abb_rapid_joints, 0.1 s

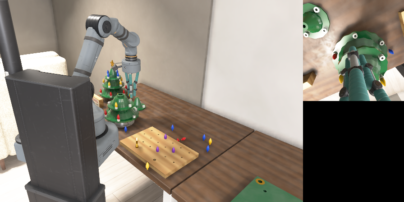R joints -46 58 24 98 -18 68 -18, 528 36 147, 0 1 -100, -23 -97 -1, 17. Torso joints 730. Base. Camera -592 -502 664, 85 32 -41, 36 -93 1
MoveAbsJ [-45.6,57.9,24.1,97.6,-18.4,68.4,-18.0], vmax, fine, tool0;
g_MoveTo 17.3;
Set_torso [729.8];
Set_base [0.0,0.0,0.0];

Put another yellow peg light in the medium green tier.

MoveAbsJ [-45.9,58.3,24.5,98.2,-17.9,67.1,-17.6], vmax, fine, tool0;
g_MoveTo 13.2;
